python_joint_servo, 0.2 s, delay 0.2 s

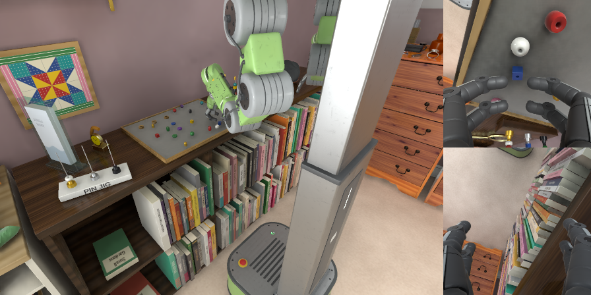R joints 62 -29 78 61 124 142 37, 252 -526 85, 0 0 -100, 91 41 0, 126, tips 18 -74 147, 18 74 147, -18 74 147, -18 -74 147. L joints -26 -26 63 67 43 -102 -90, 453 -40 31, 20 -32 -93, 85 53 0, 23, tips 18 20 131, 18 -20 131, -18 -20 130, -18 20 130. Torso joints 781. Base. Camera -303 665 549, 61 -57 -55, -69 -72 -3
right.servo_j([1.087, -0.503, 1.358, 1.072, 2.166, 2.485, 0.654])
right.gripper.move(0.126)
right.move_thumb(0.018, -0.074, 0.147)
right.move_index(0.018, 0.074, 0.147)
right.move_middle(-0.018, 0.074, 0.147)
right.move_ring(-0.018, -0.074, 0.147)
left.servo_j([-0.455, -0.461, 1.093, 1.170, 0.753, -1.779, -1.566])
left.gripper.move(0.023)
left.move_thumb(0.018, 0.020, 0.131)
left.move_index(0.018, -0.020, 0.131)
left.move_middle(-0.018, -0.020, 0.130)
left.move_ring(-0.018, 0.020, 0.130)
torso.move(0.781)
base.move(0.000, 0.000, 0.000)

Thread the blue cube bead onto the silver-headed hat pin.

left.servo_j([-0.454, -0.452, 1.057, 1.161, 0.731, -1.731, -1.592])
left.move_index(0.018, -0.019, 0.131)
